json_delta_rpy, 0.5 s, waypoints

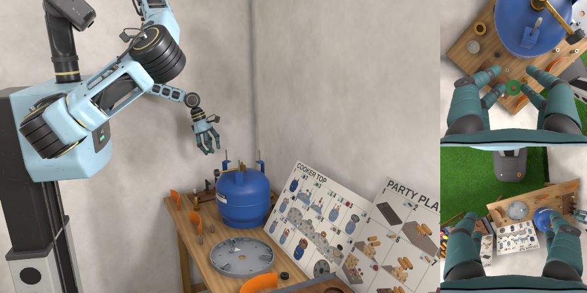R 281 48 1338, 0 0 -100, 0 100 0, 112, tips 19 -66 131, 19 66 131, -19 66 131, -19 -66 131. L 436 486 969, 30 -17 -94, -51 -86 -1, 38, tips 19 27 131, 19 -27 131, -19 -21 132, -19 20 132. Base. Camera 371 -1014 1466, 7 95 -31, 99 -9 -5

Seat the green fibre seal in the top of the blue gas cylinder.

{"right": {"position": {"x": 0.1, "y": 0.0, "z": 0.0}}, "left": {"position": {"x": 87.8, "y": -100.3, "z": 67.9}, "rotation": {"roll": -0.2, "pitch": 0.3, "yaw": -10.1}, "thumb": {"thumb_x": 0.0, "thumb_y": 0.2, "thumb_z": 0.0}, "index": {"index_x": 0.0, "index_y": -0.2, "index_z": 0.3}, "middle": {"middle_x": 0.0, "middle_y": 4.7, "middle_z": -0.5}, "ring": {"ring_x": 0.0, "ring_y": -4.7, "ring_z": -1.2}}, "base": {"forward": 0.1, "left": 0.1, "turn_left": 0.0}}
